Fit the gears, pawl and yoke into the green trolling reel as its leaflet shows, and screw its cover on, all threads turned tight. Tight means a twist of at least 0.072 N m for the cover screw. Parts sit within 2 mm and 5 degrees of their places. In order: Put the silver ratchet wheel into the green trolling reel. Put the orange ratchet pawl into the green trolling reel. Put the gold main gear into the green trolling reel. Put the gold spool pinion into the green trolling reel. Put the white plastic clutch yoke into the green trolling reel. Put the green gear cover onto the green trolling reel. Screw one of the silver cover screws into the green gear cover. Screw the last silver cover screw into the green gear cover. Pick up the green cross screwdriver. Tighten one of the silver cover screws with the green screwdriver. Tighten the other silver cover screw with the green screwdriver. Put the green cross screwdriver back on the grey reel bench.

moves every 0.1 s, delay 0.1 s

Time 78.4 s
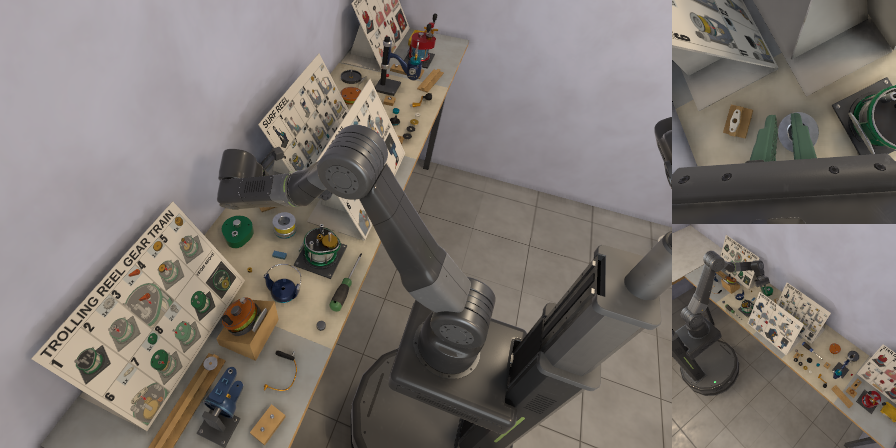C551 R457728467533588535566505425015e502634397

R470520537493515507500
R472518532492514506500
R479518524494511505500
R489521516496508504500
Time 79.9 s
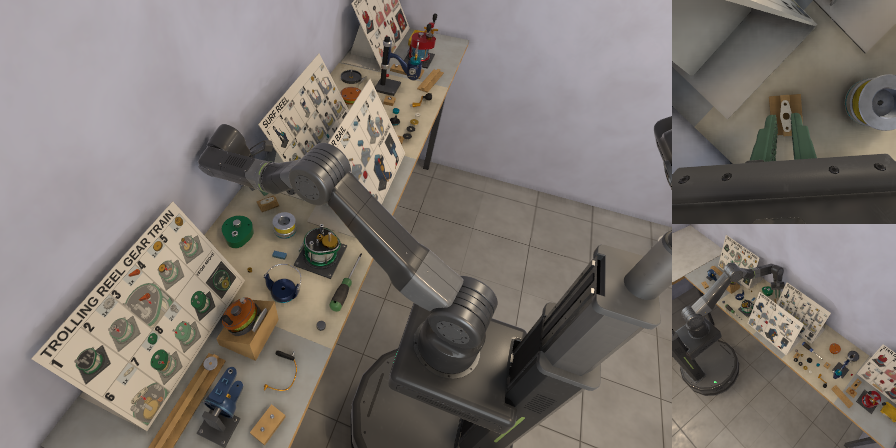C551 R444742484530594515544500410015e490658415

hold
hold
R502501499500500500512
R503504500
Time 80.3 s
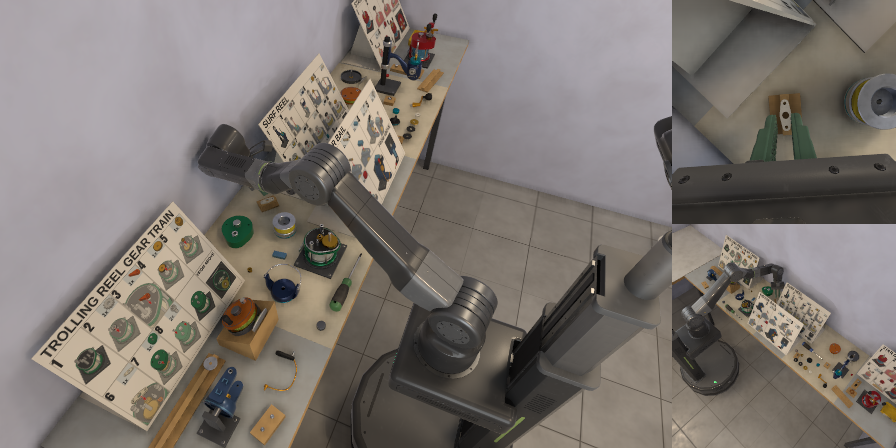C551 R443741483530594515544500410015e490658415

R504509501
R506514501
R506516501500501500500
R505515501
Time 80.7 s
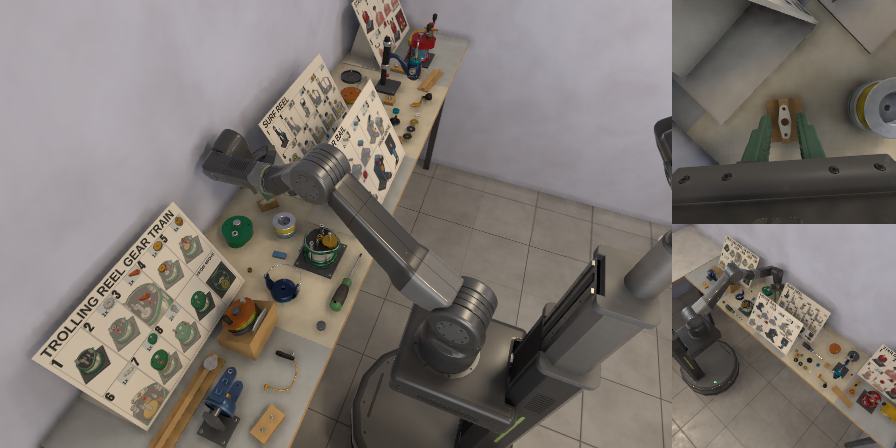C551 R445747484530594514544500410027e490658415

R503512500
R502507499
R501503499
R501501499
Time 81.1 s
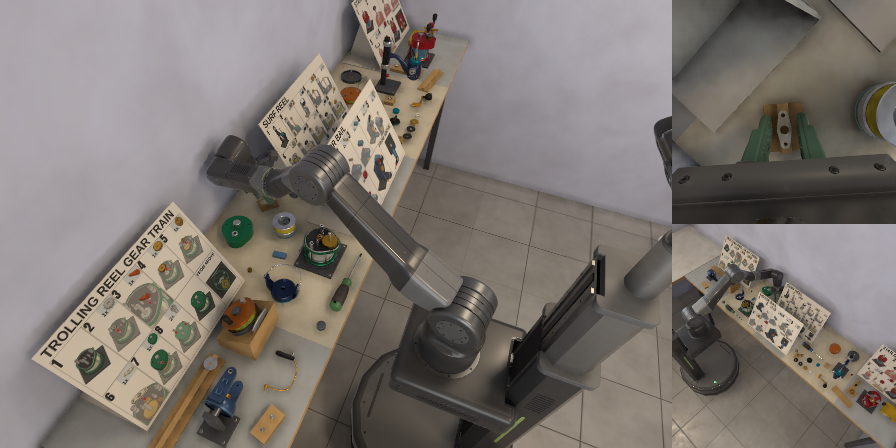C551 R446752484530594514544500410027e489660417

hold
R500500499
hold
hold
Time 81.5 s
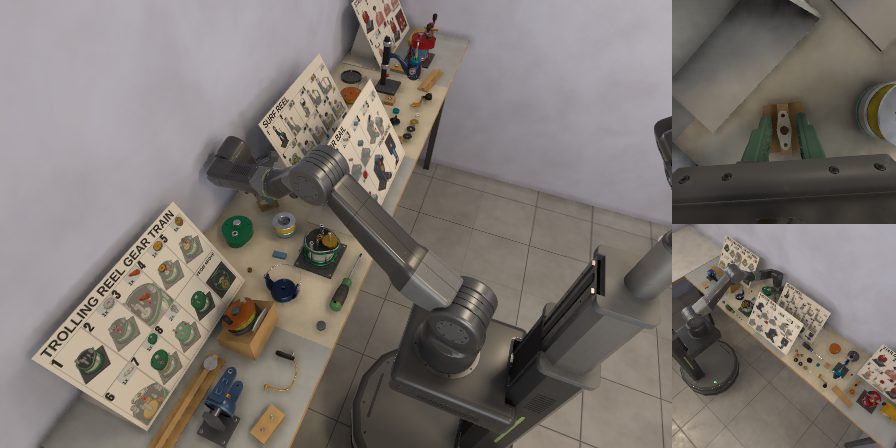C551 R446752484530594514544500410027e489660417

R501499499501500500473
hold
hold
hold
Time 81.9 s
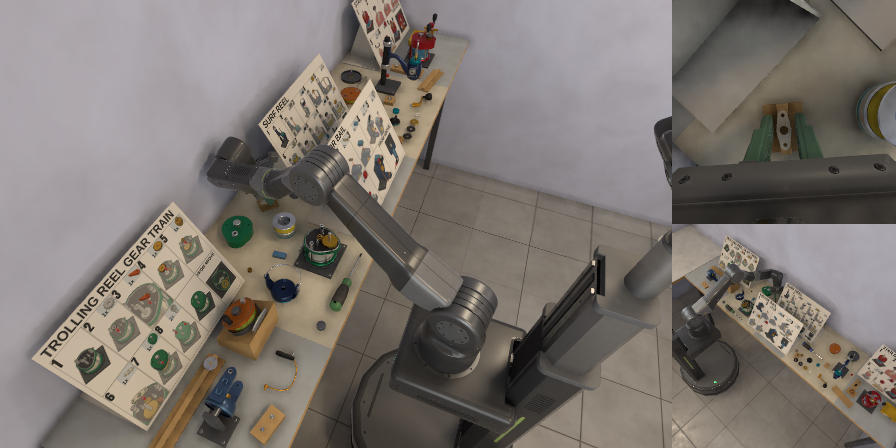C551 R446752484530594515544500410016e489660416

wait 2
R501497500
R501490499
R501481498500499500500
R505471492500496500500
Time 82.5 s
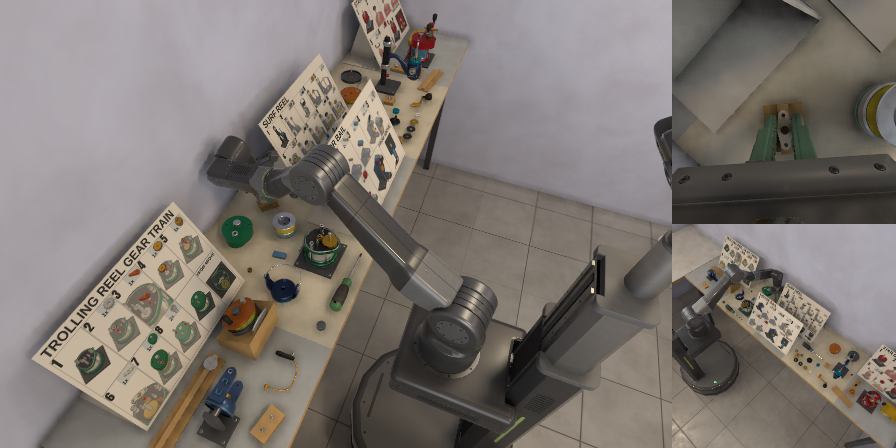C551 R446750484530594515544500410016e490659416

R510464484500493499500
R519465474500488499500
R527471466500485499500
R531472463500485499500
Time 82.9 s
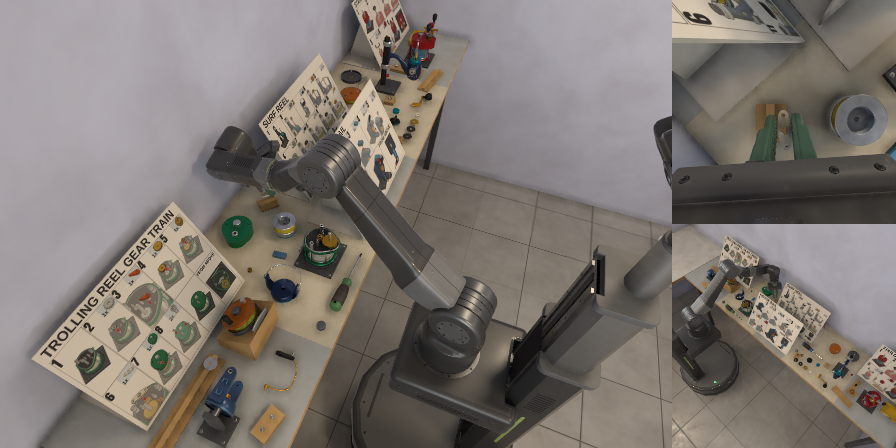C551 R452735476528594519557500418016e500640406

R532472464499486499500
R533473464499486500500
R534476463500485500500
R535480462500485500500
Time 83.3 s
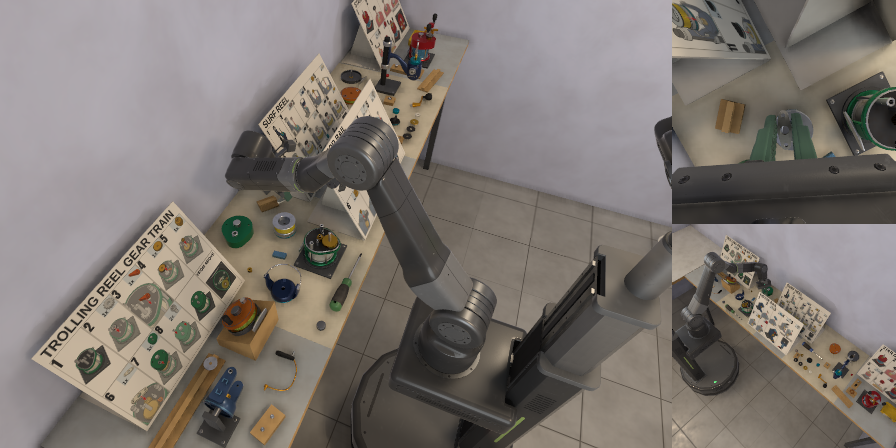C551 R467723459523594525574500433016e517622391

R535485461499485500500
R537491461499486500500
R536498462499486501500
R527512471499489500500
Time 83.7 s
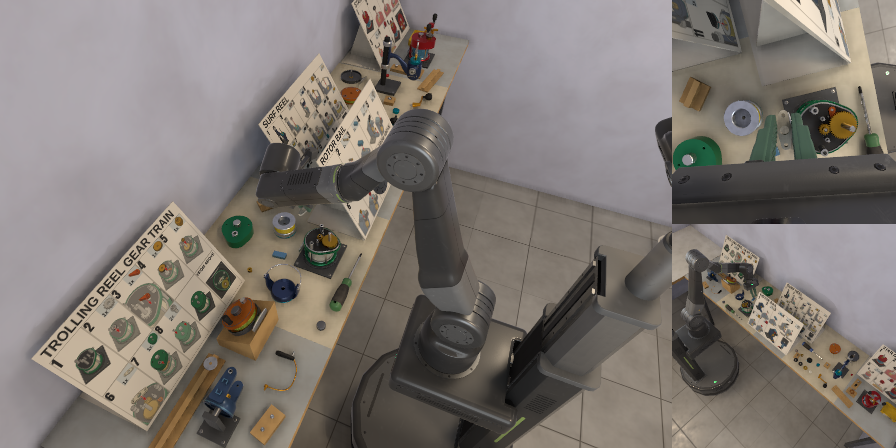C551 R480718444517594529586500449016e532613381

R517523482499493500500
R507524492
R502518497500499500500
R501510499
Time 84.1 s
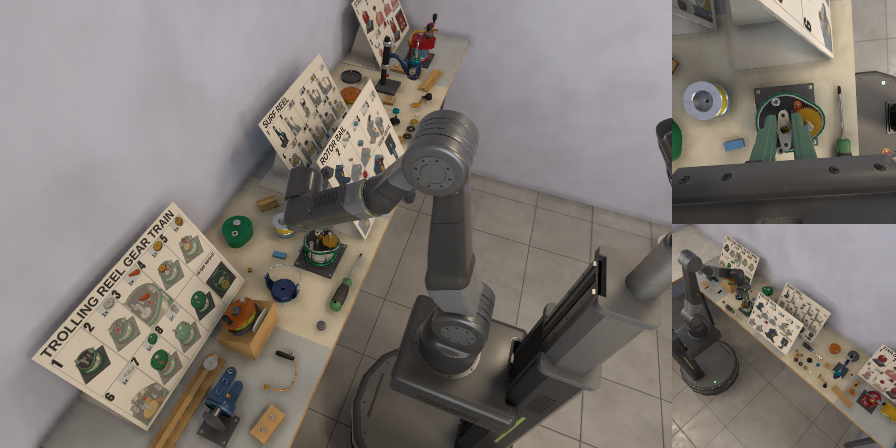C551 R488726435513594530592500460016e537610377

hold
hold
hold
R500503501
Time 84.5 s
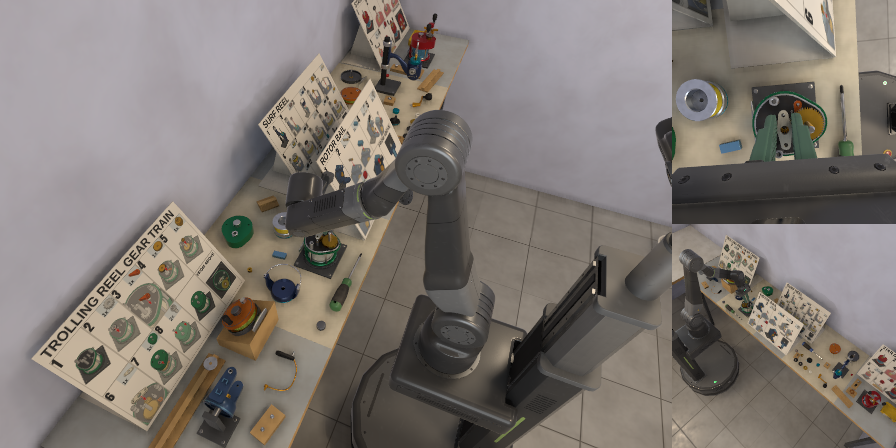C551 R488729435513594530592500460016e535611378

R500507501500501500500
R500507500
R501505499
R501503499
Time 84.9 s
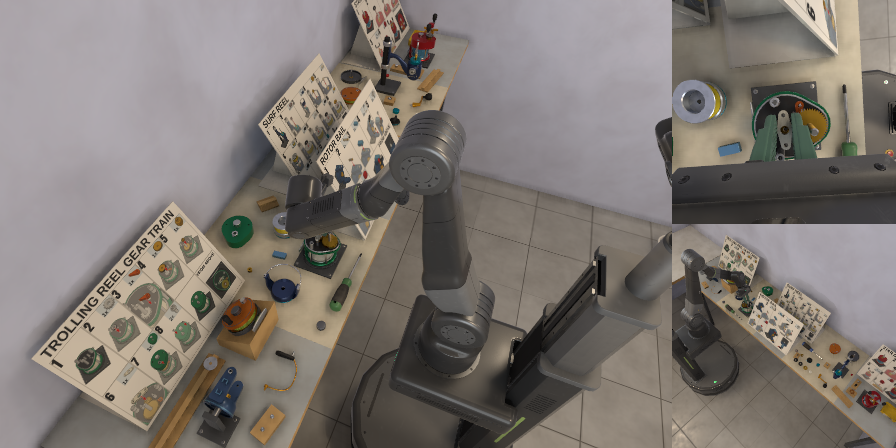C551 R488731435514594530591500459016e533612379

R501504500
R501504500
R500503500
R500502500
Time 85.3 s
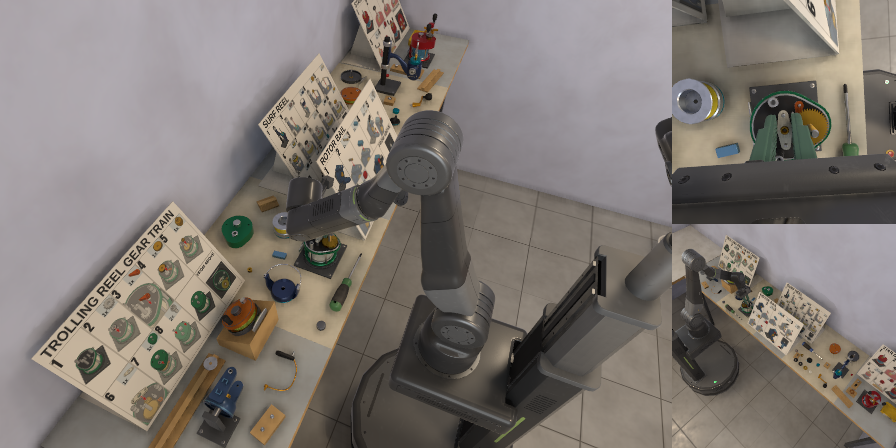C551 R488733435514594530591500459016e532612379

hold
hold
R501500500500500500510
R501500500500500500504
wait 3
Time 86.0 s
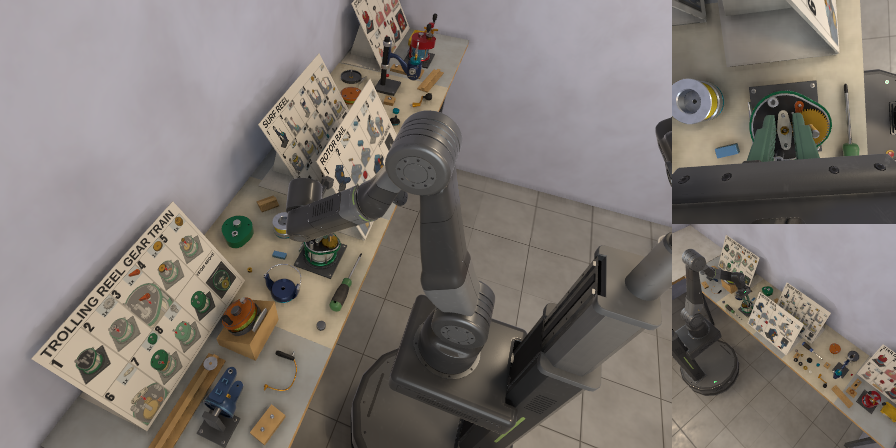C551 R488733435514594530591500459020e532612380

hold
R500495498
R498487495
R497479493
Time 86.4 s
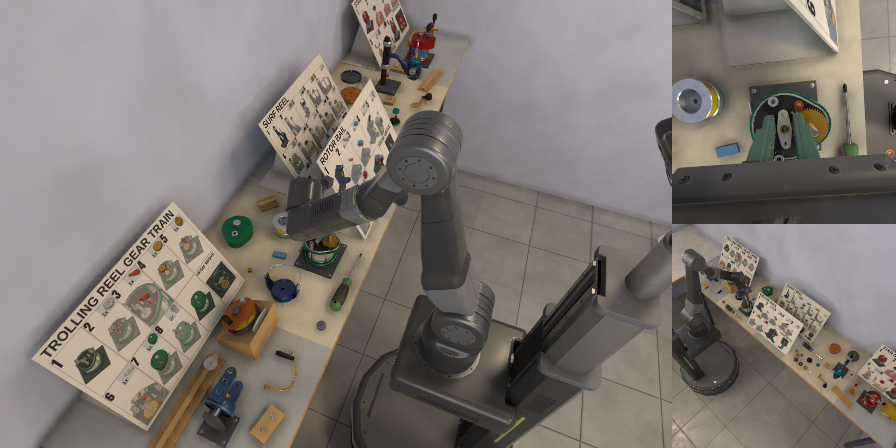C551 R488732435514594530591499459020e532612379

R497472491
R486471496503495500500
R468476505507488500500
R454486514509483500500
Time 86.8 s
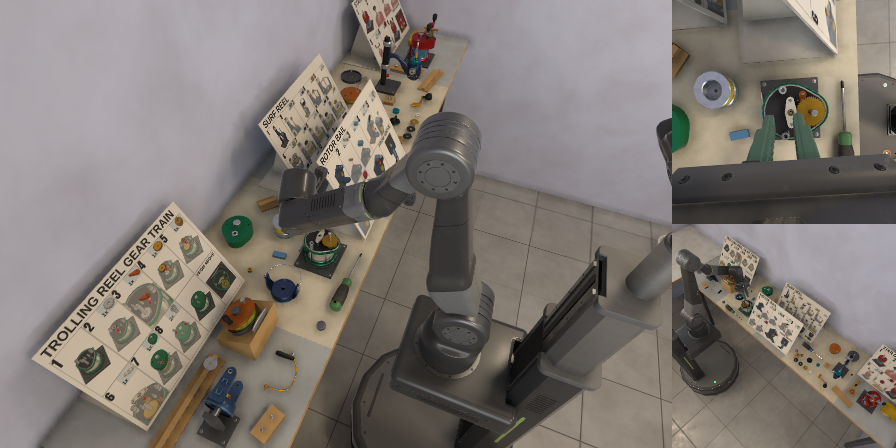C551 R480719433511593536595502468020e537610375

R448497519510482500500
R447505520510482500500
R446512520510482500500
R447516520509482501500
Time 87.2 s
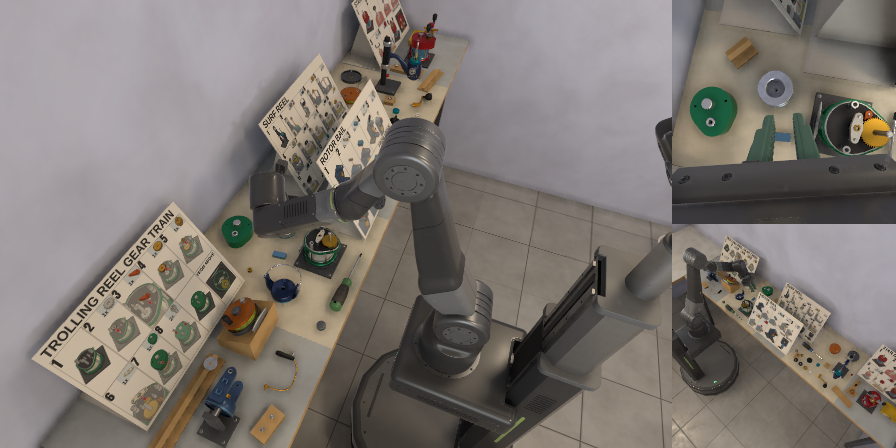C551 R460720441501587549600503492020e527614377

R449519520507483501500
R452518515507483500500
R453516505510483500500
R461515499509486501500
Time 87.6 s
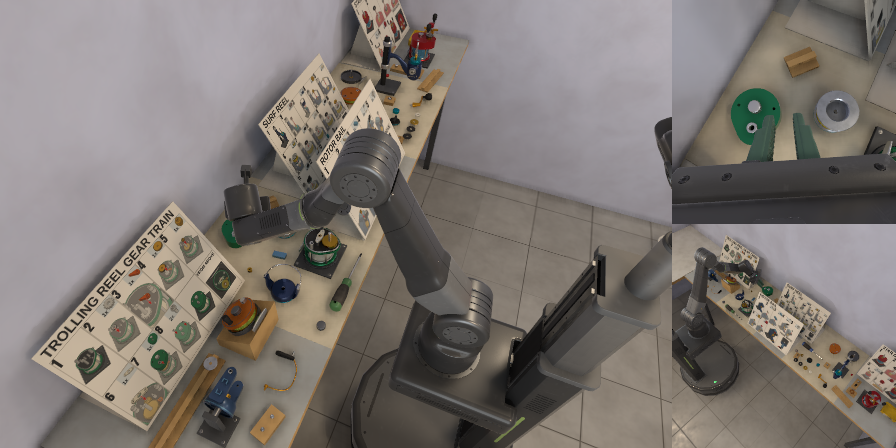C551 R437728449488581558598502518020e510624383

R473518500506490501500
R485515503503495501500
R495507502501498501500
hold
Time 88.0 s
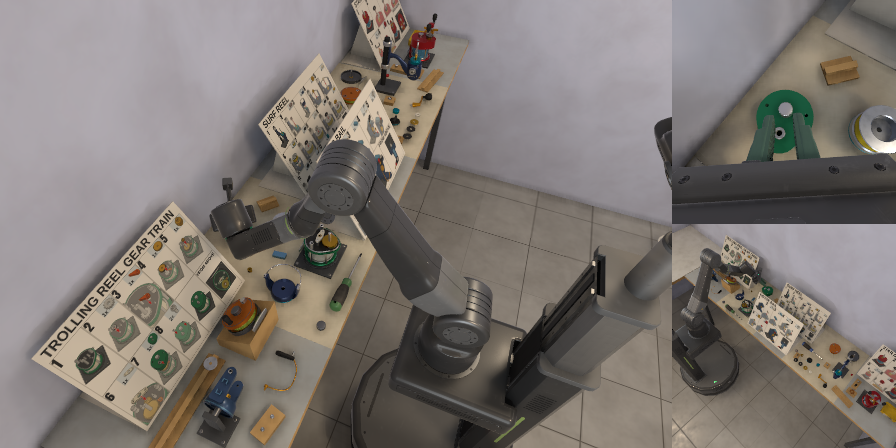C551 R426734449481576562595500530020e501631385

R502499500
hold
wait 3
R501499501
hold
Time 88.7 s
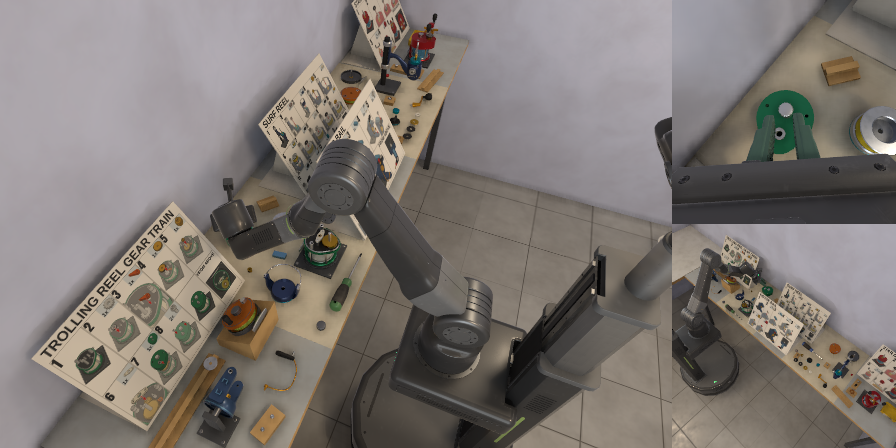C551 R427734449480576562595500530020e501631385

hold
hold
R500502502500500500514
R499506506
R497513512
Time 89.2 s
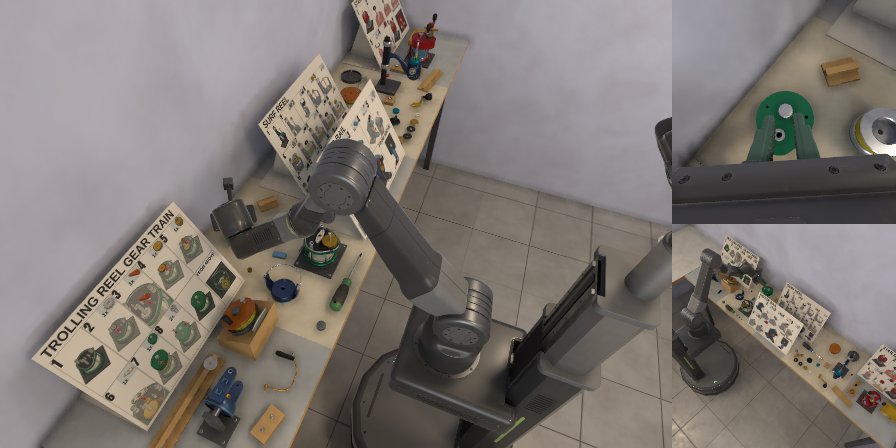C551 R426735450480576562595500530020e501631385

R496519516501500500500
R496521516
R497520513
R499515507
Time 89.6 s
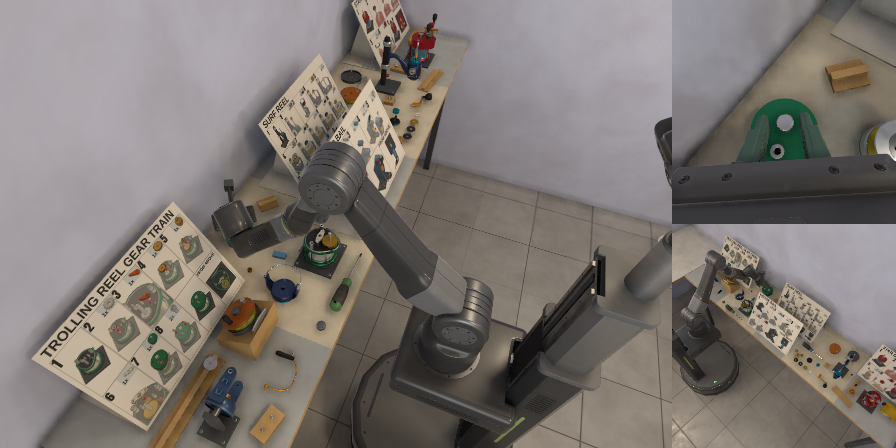C551 R424744457480575563595500530034e495638391

R500509503
R500505501500500500500
R500503500
hold
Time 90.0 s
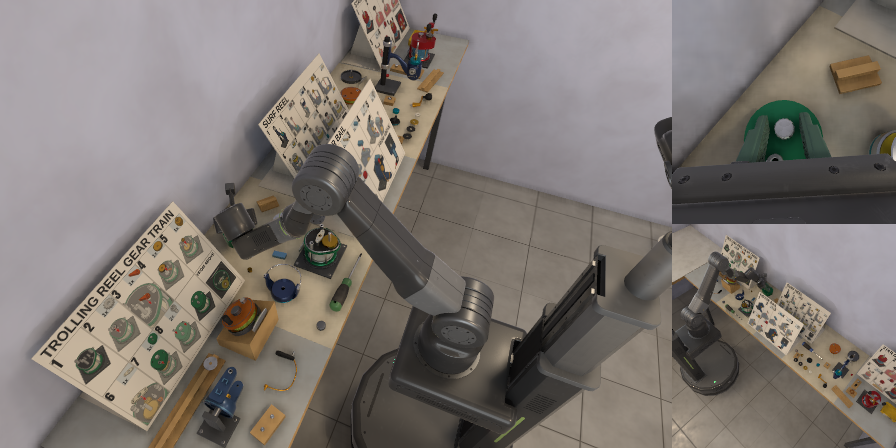C551 R424748459480575563595500530034e493640393

hold
hold
R501499500500500500466
hold
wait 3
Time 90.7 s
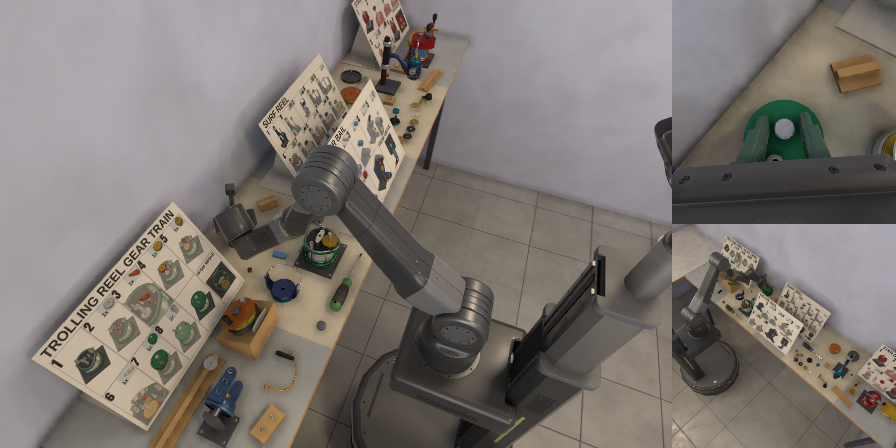C551 R424748459481575563595500530026e493640393

hold
R501495499
R501486499
R501476500
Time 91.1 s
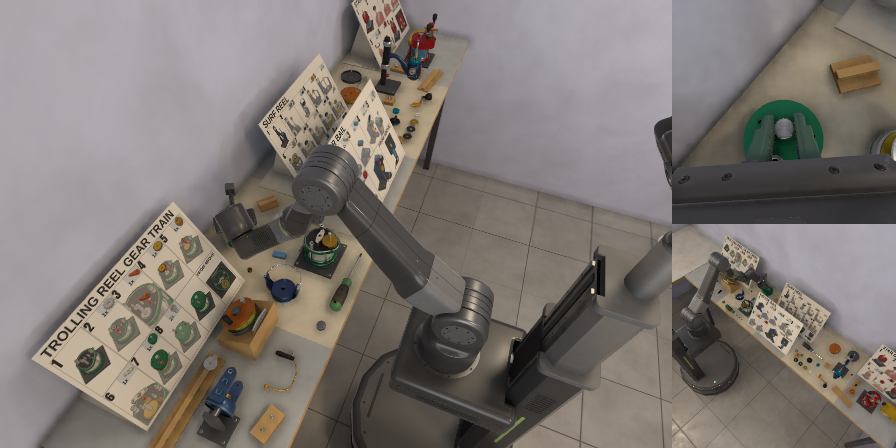C551 R424747459481576563595500530021e493640393

R502468499
R511463497501494499500
R525461493503485498500
R537463490504479498500
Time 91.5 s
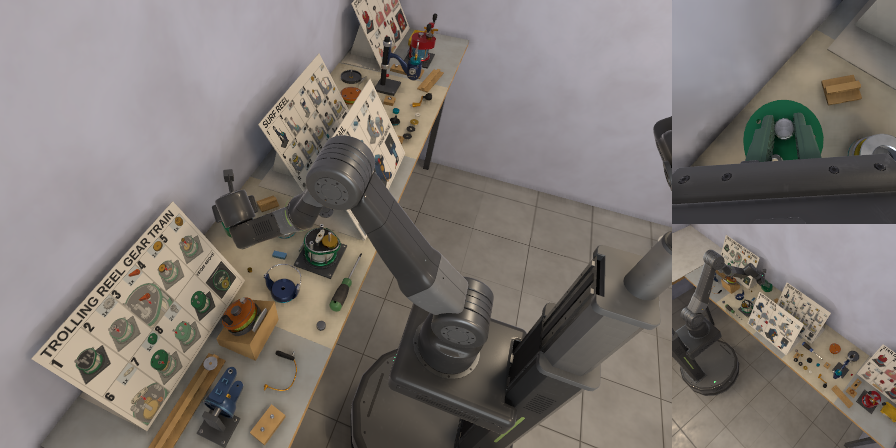C551 R427733458477575562593498537021e501632389

R542467487503478498500
R544470487503478499500
R545471486503479500500
R546473485502480501500
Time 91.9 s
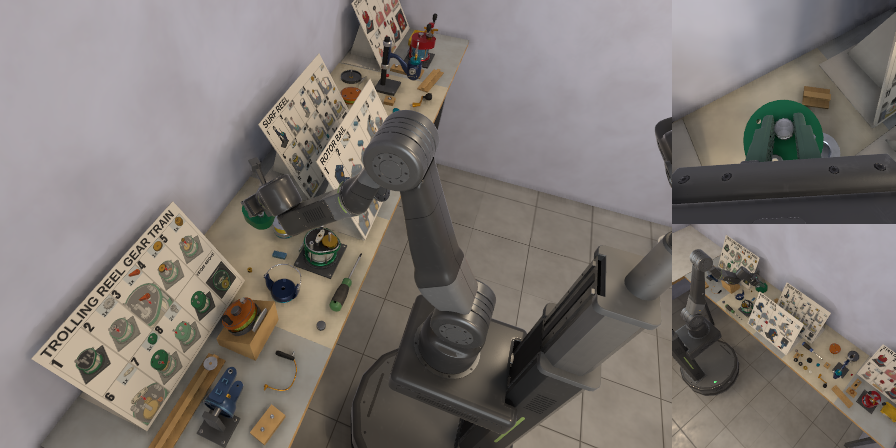C551 R446718452458572555575493565021e524617386

R547476484502480501500
R549482484502479500500
R552489483501480500500
R551496483499480499500
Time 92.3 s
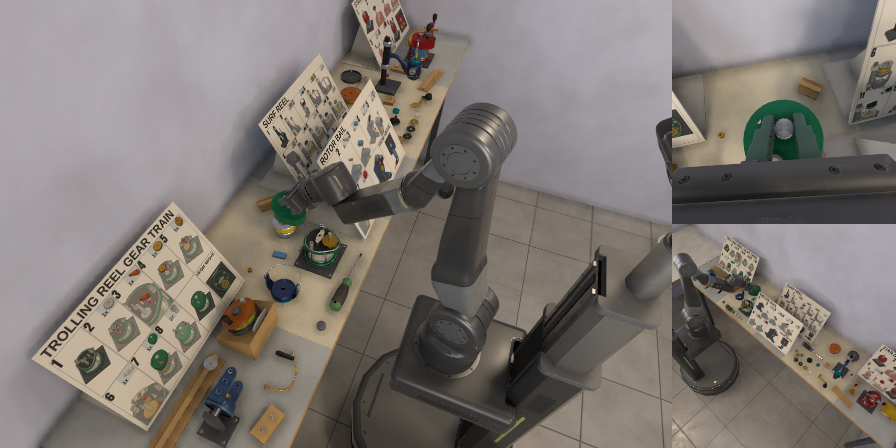C551 R467709444442570542551491585021e550608378

R549501483497479498500
R546505484495479497500
R542507485494480497500
R535511488494484497500
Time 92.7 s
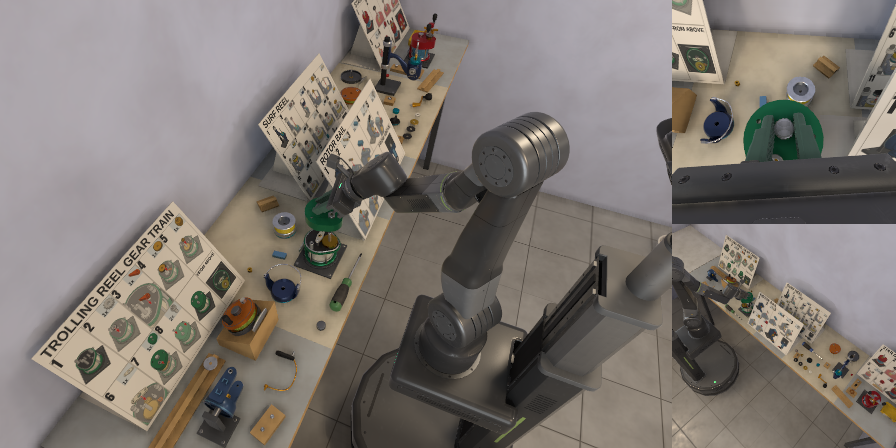C551 R490709436434573516518496598021e565605370

R525515492495488497500
R515514495497492498500
hold
hold
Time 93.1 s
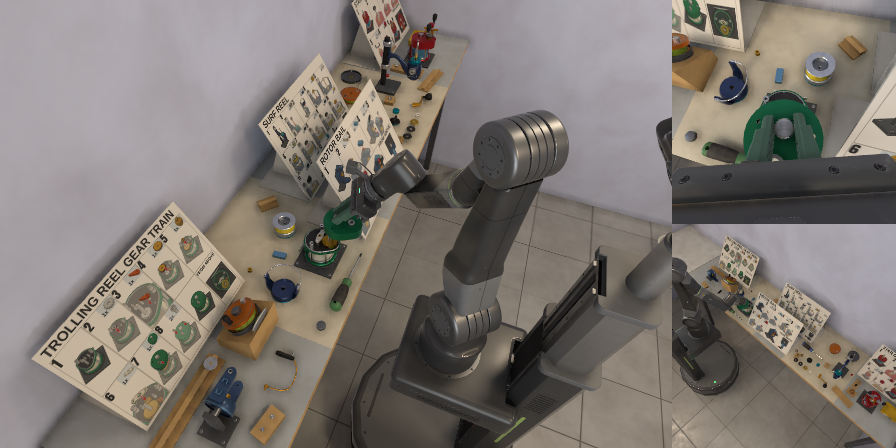C551 R498714433434575504506500600021e565606373

hold
R500500500
R498500500
R486501501
R474502501
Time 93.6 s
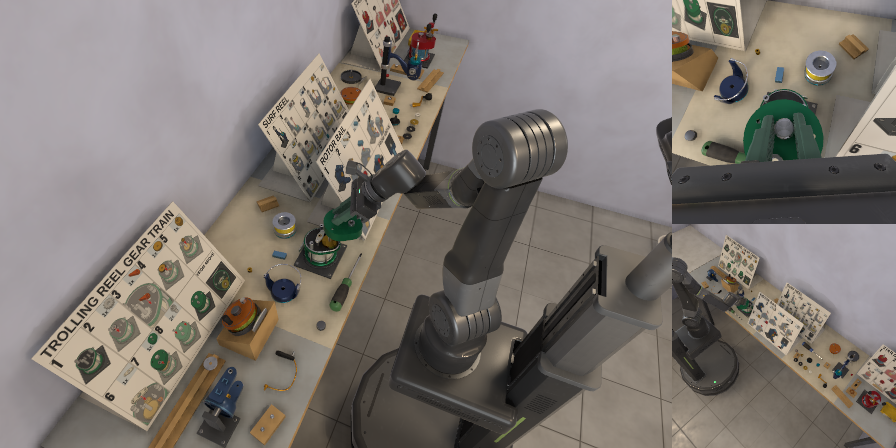C551 R497714433435575504506500600021e564606374

R471502500
R474501500
R483502500
R492505501
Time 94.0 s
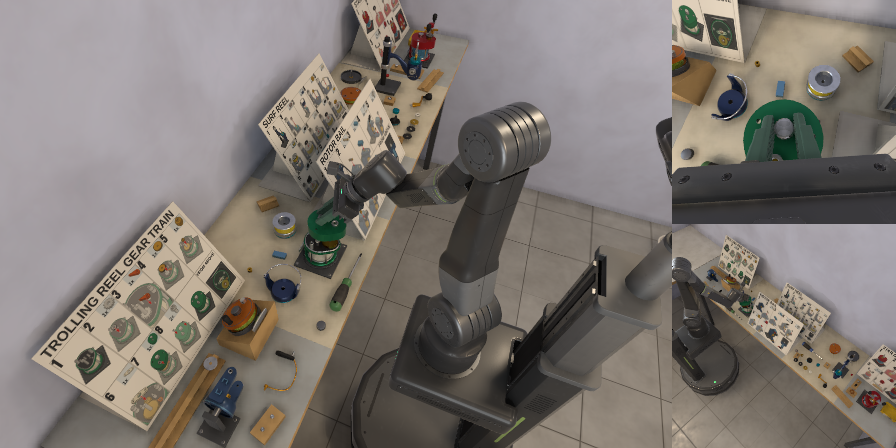C551 R485716434435576504506500600021e559607380

R498508500
R500511499
R500512499
R500511500
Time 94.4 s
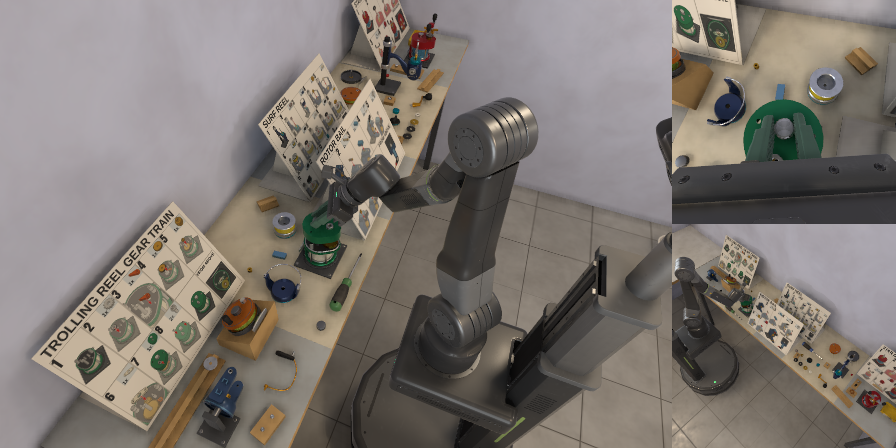C551 R483720434434575504506500600021e556608384

R500510499
R501508499
R501506499
R500507500
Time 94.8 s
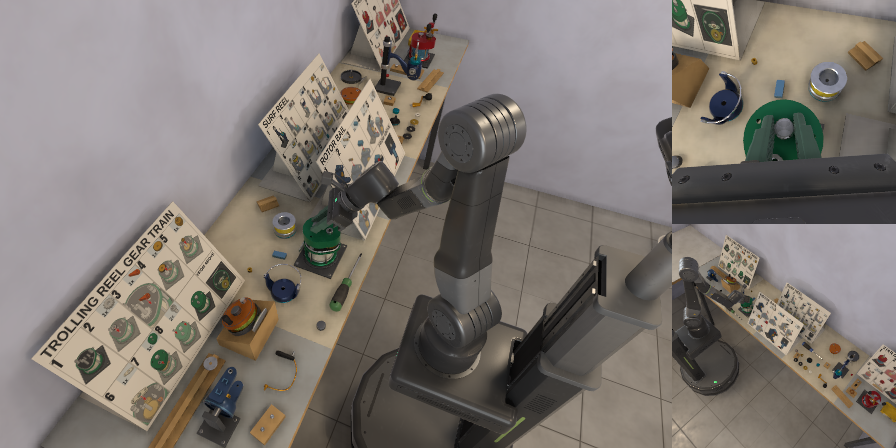C551 R483724434435576504506500600021e554608387

R500508500
R500508500
R500507500
R500506500
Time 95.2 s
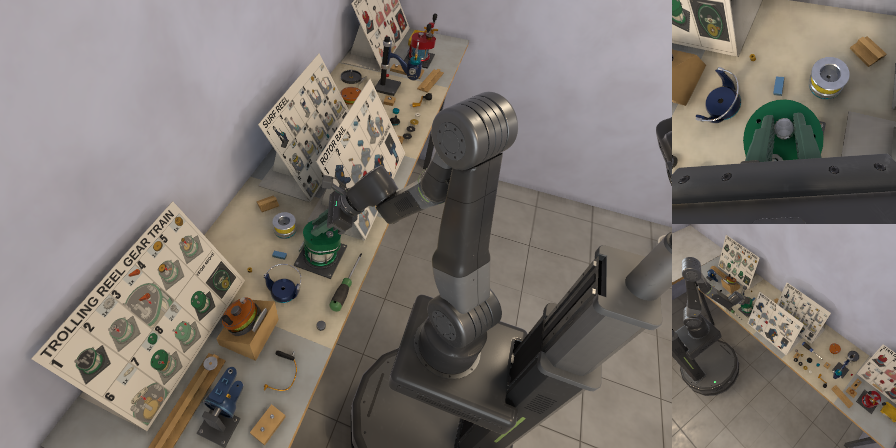C551 R483727434435575504506500600021e552609389

R500505500
R500504500
hold
hold
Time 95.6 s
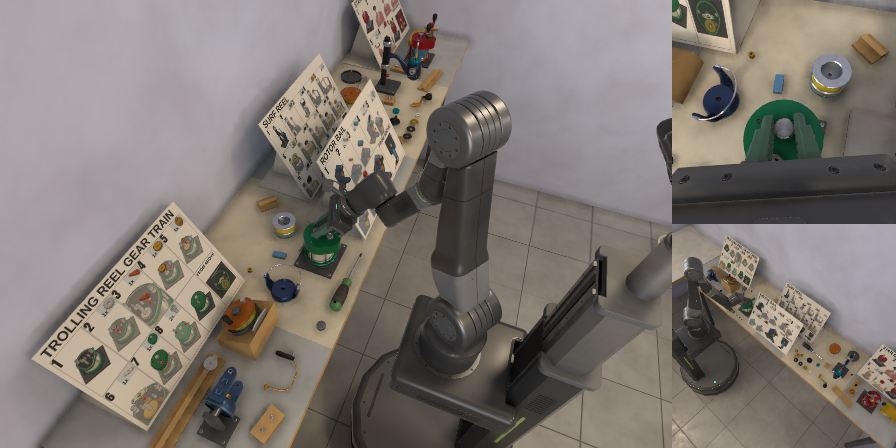C551 R483729434434575504506500600021e550610391

R500503500500501500510
hold
hold
R500503500499500499500
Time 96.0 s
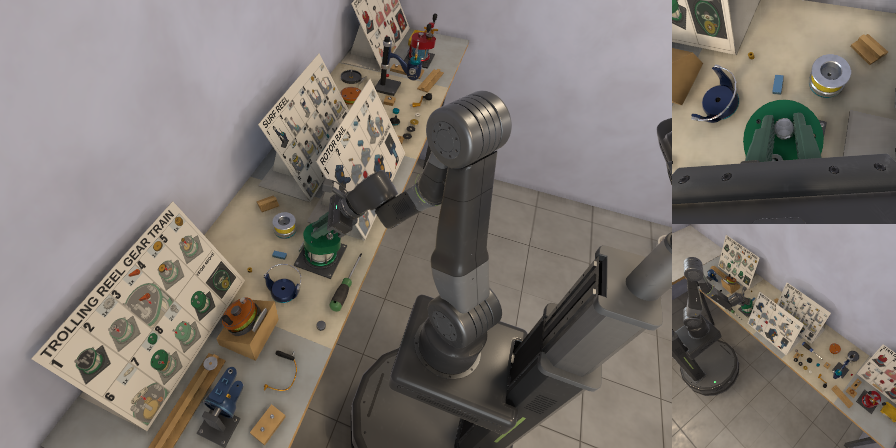C551 R483729434434575505507500600021e550610391

R500501499
R503493499
R506483497
R507474490502500500500
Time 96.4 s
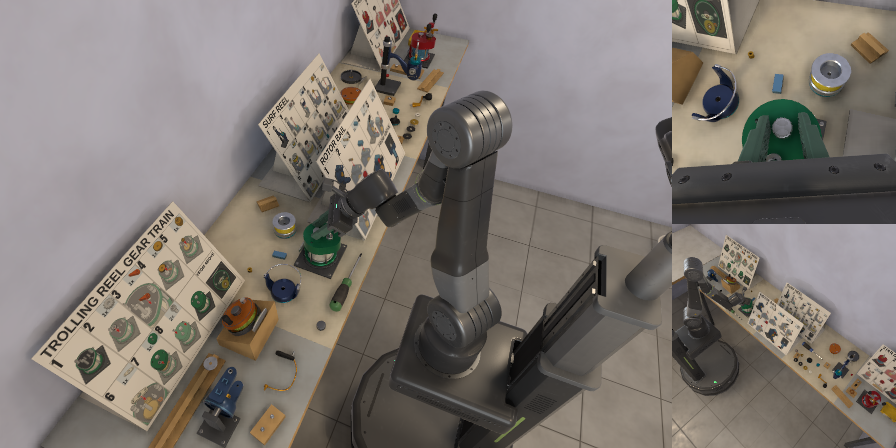C551 R484729434434575504507501600031e552610390

R505472481504501500500
R497481466507502499500
R489492454508502499500
R487500452506501498500
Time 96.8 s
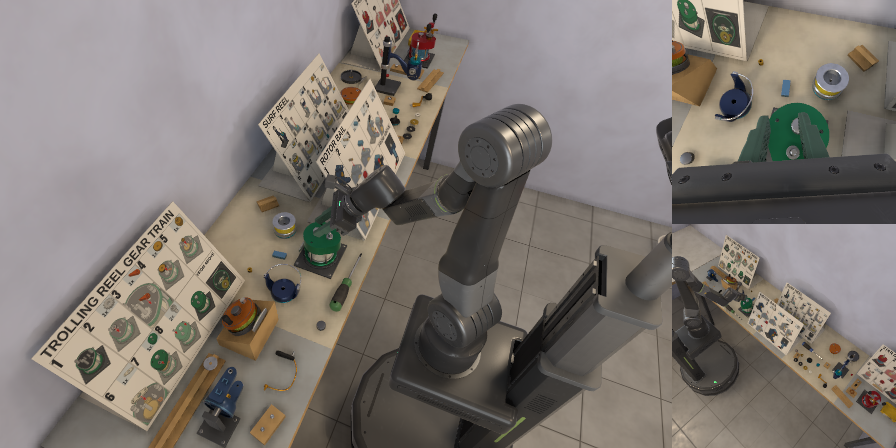C551 R485718425435575510508494599031e561606374

R489505455504500497500
R490508454502500496500
R489509452501499495500
R489507463501499496500
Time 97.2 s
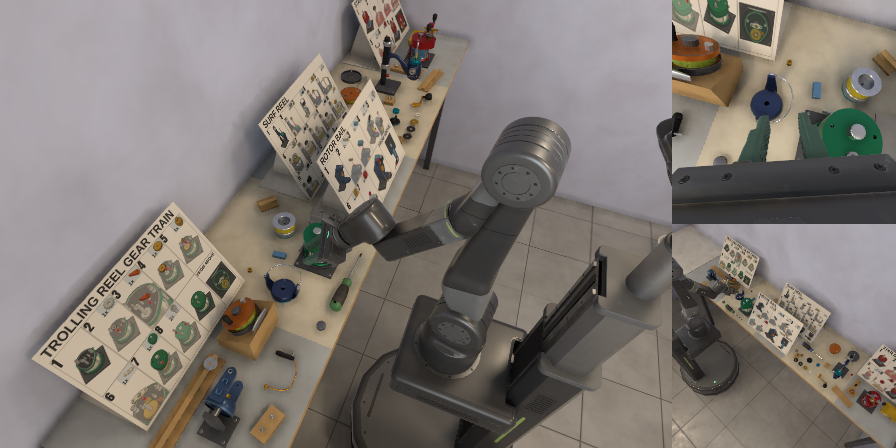C551 R479720404439577516509487599031e565605366

R494506476500499497500
R498505482499499497500
R498504483499499497500e499500497
R497503484499499497500
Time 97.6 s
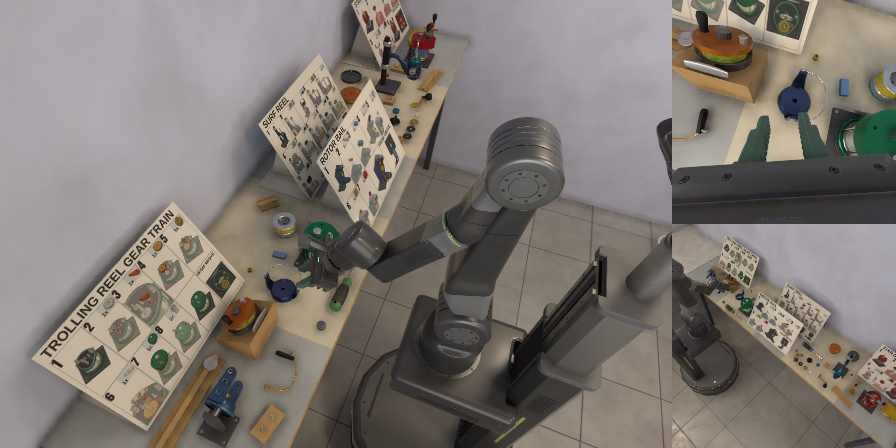C551 R476723392443581516507485599031e563605366

R499506480499499496500
R498504482499500496500
R495506474499500494500
R492508457499499491500
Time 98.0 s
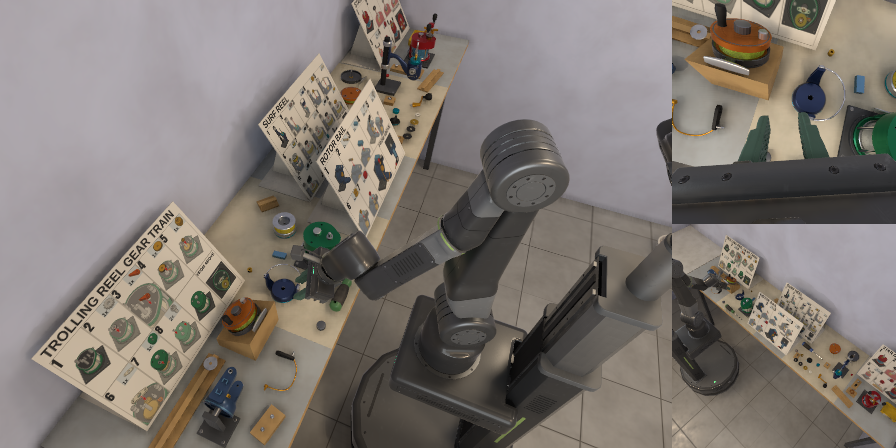C551 R475724383448584515506486599031e562605364

R491510447498498490500
R492510445497498489500
R493510445497498488500
R493510445497498487500
